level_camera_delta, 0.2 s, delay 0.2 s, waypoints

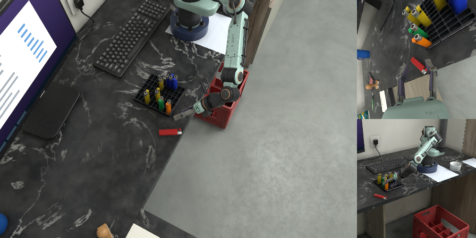R 14 905 499, -71 70 4, 52 49 70, 41. Camera 991, 0 88 47, 100 0 0

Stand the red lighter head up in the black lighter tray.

R497530473555437504500
